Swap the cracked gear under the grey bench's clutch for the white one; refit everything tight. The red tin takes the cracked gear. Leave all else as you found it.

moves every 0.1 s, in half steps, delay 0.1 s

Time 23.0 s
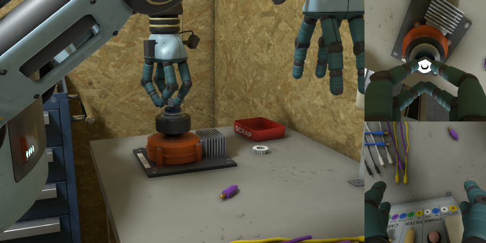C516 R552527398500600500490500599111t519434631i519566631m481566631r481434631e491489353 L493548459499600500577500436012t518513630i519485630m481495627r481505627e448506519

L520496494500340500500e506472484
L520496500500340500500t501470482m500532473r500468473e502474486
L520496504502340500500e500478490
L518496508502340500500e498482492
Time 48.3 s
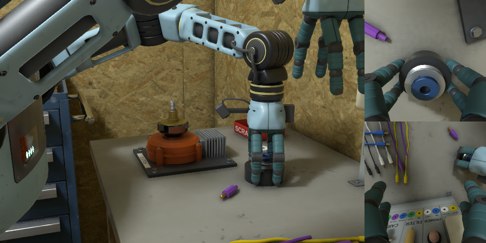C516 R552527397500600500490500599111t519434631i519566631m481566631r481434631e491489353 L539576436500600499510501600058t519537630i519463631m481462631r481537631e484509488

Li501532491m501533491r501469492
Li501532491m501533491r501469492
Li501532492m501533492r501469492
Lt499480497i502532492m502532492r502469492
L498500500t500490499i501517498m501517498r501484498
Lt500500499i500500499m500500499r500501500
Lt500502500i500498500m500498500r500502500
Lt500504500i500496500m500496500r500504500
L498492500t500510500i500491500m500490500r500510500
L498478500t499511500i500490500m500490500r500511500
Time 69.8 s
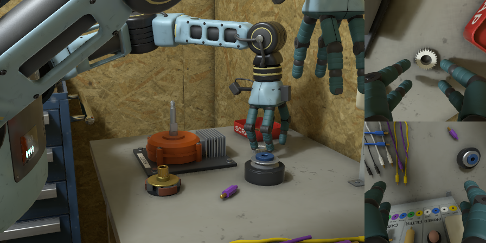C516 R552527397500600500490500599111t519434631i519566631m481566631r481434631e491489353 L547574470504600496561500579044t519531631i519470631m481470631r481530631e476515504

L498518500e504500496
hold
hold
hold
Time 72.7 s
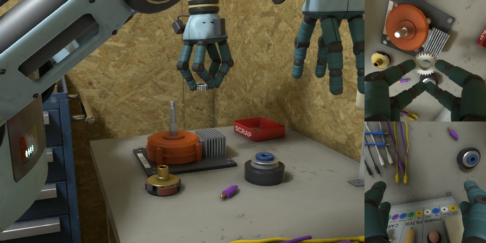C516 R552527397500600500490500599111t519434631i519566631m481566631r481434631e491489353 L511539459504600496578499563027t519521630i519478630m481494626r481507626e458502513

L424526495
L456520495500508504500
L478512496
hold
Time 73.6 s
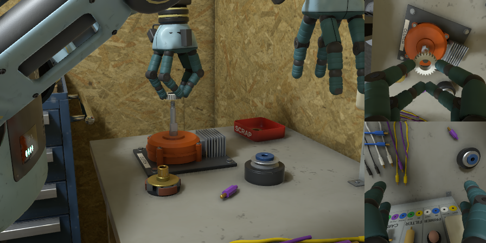C516 R552527397500600500490500599111t519434631i519566631m481566631r481434631e491489353 L498544459502600496582501557027t519521630i519478630m481495626r481506626e450507519

L498560498t500476490i500536482m500518489r500482489
L498564498r500482490
L498560498
L498552498
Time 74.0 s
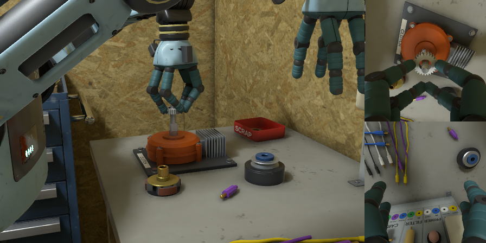C516 R552527397500600500490500599111t519434631i519566631m481566631r481434631e491489353 L499552459502600496583501556026t519521630i519479630m481495626r481506626e450510520

L498544498e498510504
L498538496e498504502
L498534498e498506502
L498522498
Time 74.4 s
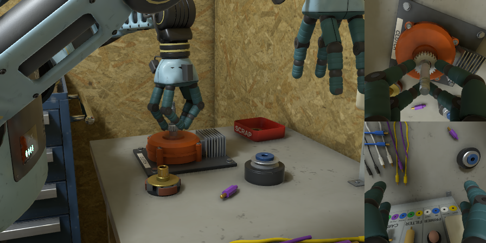C516 R552527397500600500490500599111t519434631i519566631m481566631r481434631e491489353 L499560459502600496583501556026t519521630i519479631m481495626r481505626e450512521

L498512498
hold
hold
Lt500482494i500528488m500514492r500486492
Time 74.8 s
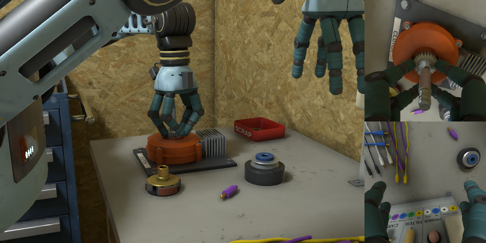C516 R552527397500600500490500599111t519434631i519566631m481566631r481434631e491489354 L499563459502600496583500557026t519521630i519479631m481495626r481505626e450513521

Lt500494498i500510497m500505498r500495498
Lt500501500i500499500m500499500r500501500
L498498498t500503500i500497500m500497500r500503500
L498486498t500505500i500495500m500495500r500505500
L498470498t500518500i500483500m500476503r500524503
L498440498t500524500i500476500m500466504r500533504
L498420494t500517500i500482500m500469504r500531504
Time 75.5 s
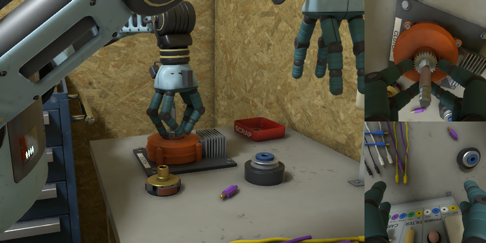C516 R552527398500600500490500599111t519434631i519566631m481566631r481434631e491490354 L499561459502600496583501556048t519533631i519469631m481482628r481518628e450512521

L496418476500506500500m500479502r500520502
L491436452502512500500t500501500i500497500m500490500r500511500
L485478418504520500500m500495500r500505500
L480516388504526502500e569456445
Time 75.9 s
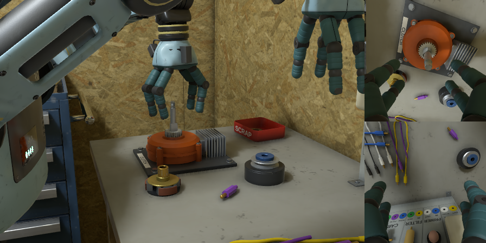C516 R552527398500600500490500599111t519434631i519566631m481566631r481434631e491489354 L498549455503600496585500553074t519545631i519455631m481457631r481543631e453506517

L476546370504532502500e583458429
L476558364504532504500r500501500
L476558376504530502500
L478554394502526502500
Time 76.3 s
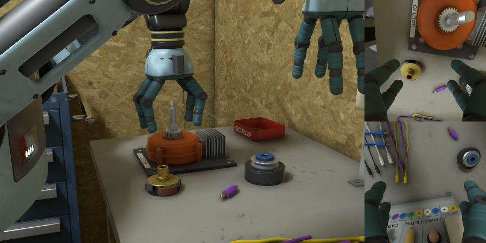C516 R552527397500600500490500599111t519434631i519566631m481566631r481434631e491489353 L495554438501600499591499541075t519545631i519454631m481456631r481544631e463501508

L485546426500520502500
L489540456
L496526480
L496514492
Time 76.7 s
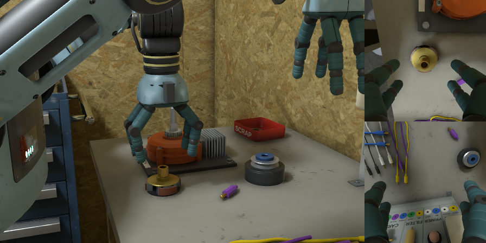C516 R552527397500600500490500599111t519434631i519566631m481566631r481434631e491489353 L492562424500600501596500530075t519545631i519454631m481455631r481545631e473499497

hold
hold
hold
L500512500
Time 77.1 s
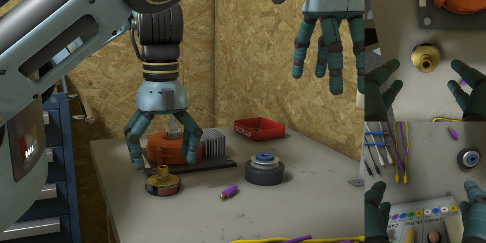C516 R552527397500600500490500599111t519434631i519566631m481566631r481434631e491489353 L492564423500600500596501529075t519545631i519454631m481455631r481545631e474500497

L500528500
L500548500
L498562500
L498560500
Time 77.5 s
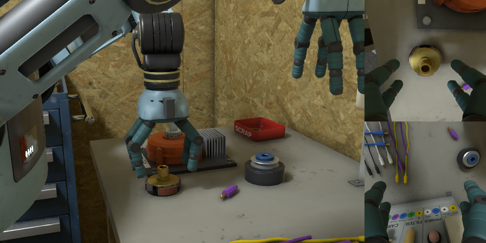C516 R552527397500600500490500599111t519434631i519566631m481566631r481434631e491489353 L492569423499600500596501529075t519545631i519454631m481455631r481545631e475501496

L498548500
L498528500
hold
hold
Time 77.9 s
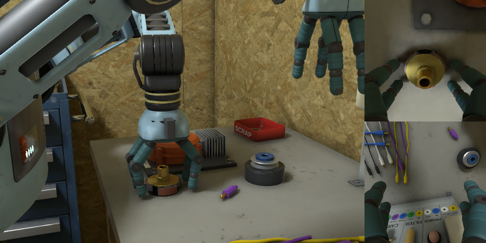C516 R552527397500600500490500599111t519434631i519566631m481566631r481434631e491489353 L493576423499600500596501529075t519545631i519454631m481455631r481545631e477505496

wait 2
L498500500500498500500t500487500i500512500m500511500r500488500
L498500500500496500500
Lt500488500i500512500m500511500r500488500
L498500498t500501500i500502500m500512500r500488500
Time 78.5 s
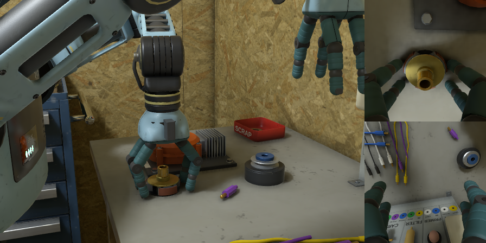C516 R552527397500600500490500599111t519434631i519566631m481566631r481434631e491489353 L492577423500600500595501530060t519537631i519461631m481462631r481538631e477505496

Li500499500m500512500r500488500
Lm500512500r500488500
Lt500498500i500501499m500503499r500498499
Lt500490499i500515498m500510497r500490497
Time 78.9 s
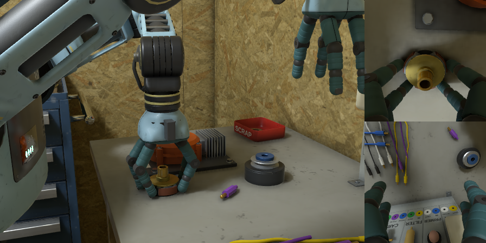C516 R552527397500600500490500599111t519434631i519566631m481566631r481434631e491489353 L492577423500600500595501531061t519538631i519461631m481474632r481525631e477505496

Lt500478496i500532493m500525490r500476490
Lt500469491i500546483m500539479r500462479
Lt500467489i500548480m500540476r500461477
L500496500i500548480
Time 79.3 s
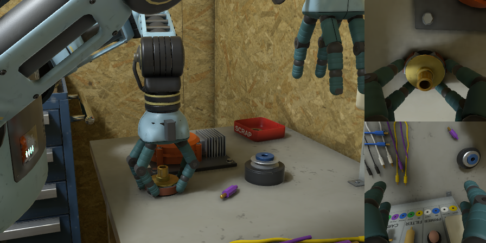C516 R552527397500600500490500599111t519434631i519566631m481566631r481434631e491489353 L492577423499600500595501531055t519535631i519464631m481478630r481522630e477505496

L498490500t499469490
L498480502m500539477
L498464508
L500450518e476482516
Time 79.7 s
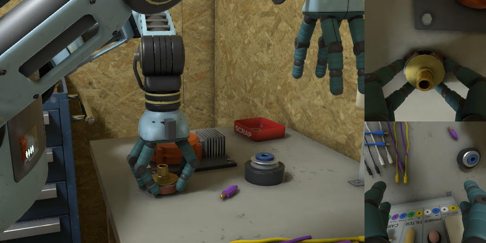C516 R552527397500600500490500599111t519434631i519566631m481566631r481434631e491489353 L493576423499600500595501531054t519534630i519464631m481478630r481521630e477505496

L502436530i500548479
L503426540
L503420546
L503416548
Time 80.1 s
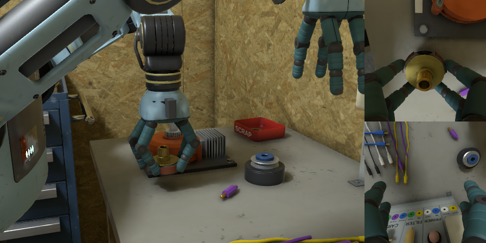C516 R552527397500600500490500599111t519434631i519566631m481566631r481434631e491489353 L493567427500600499595501531054t519534630i519464631m481478630r481521630e472502500

L503414548502502500500
L503412546
L503412546
L503414548
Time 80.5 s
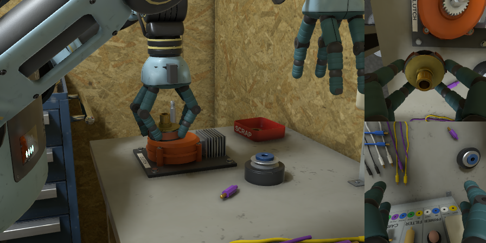C516 R552527397500600500490500599111t519434631i519566631m481566631r481434631e491489353 L494554435500600499595500530054t519534630i519464631m481478630r481521630e465500506

L505426554
L505442562r500462478
L505466574500502500500e458514533
L505484582
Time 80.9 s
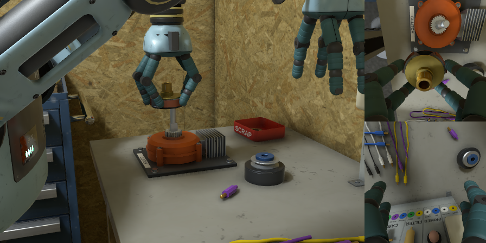C516 R552527397500600500490500599111t519434631i519566631m481566631r481434631e491489353 L495541445500600500595500530054t519534630i519464631m481478630r481521630e458501512

L505500580
L505508568
L503512548
L502514528
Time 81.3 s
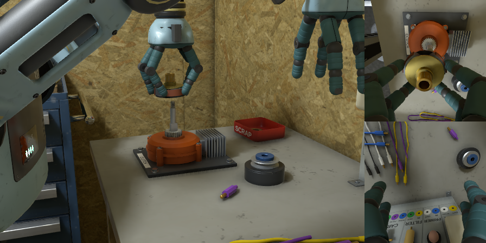C516 R552527398500600500490500599111t519434631i519566631m481566631r481434631e491489353 L496541458500600499596501529054t519534630i519464631m481478630r481521630e451506518

L500510512
hold
hold
hold
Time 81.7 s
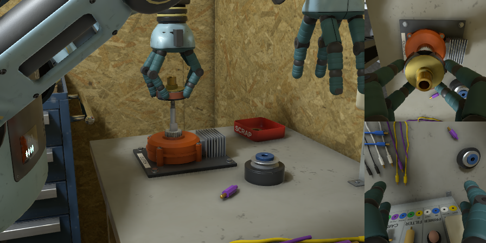C516 R552527397500600500490500599111t519434631i519566631m481566631r481434631e491489353 L497543461500600499596501529054t519534630i519464631m481478630r481521630e450507519

L500506498502504500500
L500516498
L500528496
L500536496500502500500
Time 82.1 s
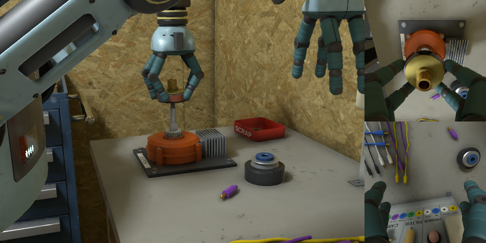C516 R552527397500600500490500599111t519434631i519566631m481566631r481434631e491489353 L497545461500600500596500527054t519534630i519464631m481478630r481521630e451508519

L498544498500502500500
L498544498
L498540498
L498532498
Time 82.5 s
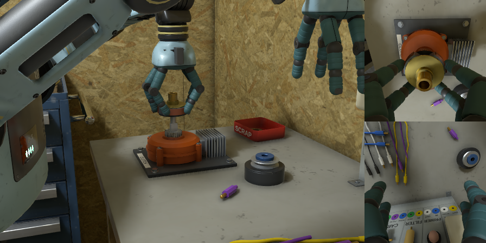C516 R552527398500600500490500599111t519434631i519566631m481566631r481434631e491489353 L497552461499600500596501527054t519534630i519464631m481478630r481521630e451510520

L498522498
L498512498
L498504498500494500500
L498502498500490500500r500463479
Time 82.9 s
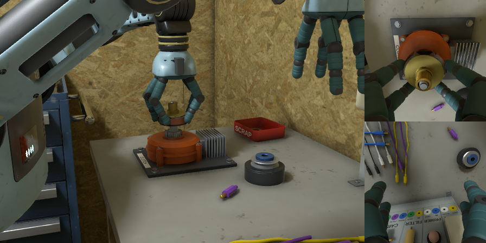C516 R552527397500600500490500599111t519434631i519566631m481566631r481434631e491489353 L497556461500600500596500526054t519534630i519464631m481478630r481521630e451512520

L498500498500496500500
L498502498500504500500
L498500496500514500500m501538478
L498502496500516500500
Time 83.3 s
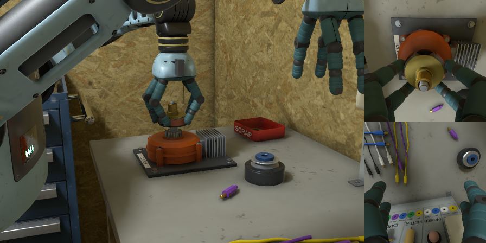C516 R552527397500600500490500599111t519434631i519566631m481566631r481434631e491489353 L497557461499600500596501528054t519534630i519464631m481478630r481521630e451512520

L498502498500506498500
L498502498500496498500
L500506498i501548479
L500510498i501548479r501463479
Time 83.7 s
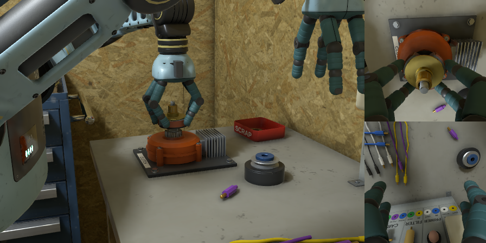C516 R552527397500600500490500599111t519434631i519566631m481566631r481434631e491489353 L497558461500600499597500525054t519534630i519464631m481478630r481521630e450513521

L498514498502498500500i501548479r501463479
L498514498i501548479r501463479
Li501548479m501538478r501463479
L498502496500500500500i501548479m501538478r501463479
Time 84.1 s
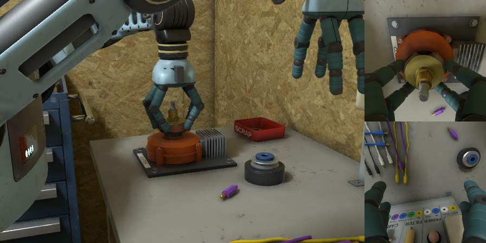C516 R552527397500600500490500599111t519434631i519566631m481566631r481434631e491489353 L497560461500600500596500526054t519534630i519464631m481478630r481521630e451514521

Li501548479m501538478r501463479
Li501548479m501538478r501463479
Li501548479m501538478r501463479
Li501548479m501538478r501463479
Li501548479m501538478r501463479
Li501548479m501538478r501463479
Li501548479m501538478r501463479
Li501548479m501538478r501463479
Li501548479m501538478r501463479
Li501548479m501538478r501463479
Li501548478m501538478r501463479
Li501548478m501538478r501463479
Li501548478m501538478r501463479
Li501548478m501538478r501463479
Li501548478m501538478r501463479
Li501548478m501538478r501463479
Li501548478m501538478r501463479
Li501548478m501538478r501463479
Li501548478m501538478r501463479
Li501548478m501538478r501463479
Li501548478m501538478r501463479
Li501548478m501538478r501463479
Li501548479m501538479r501463480
Li501548479m501538479r501463480
Lt499480495i501531491m501525489r501476490
Lt500497500i500506500m500504499r500496499
Lt500502500i500498500m500498500r500502500
Lt500504500i500496500m500496500r500504500
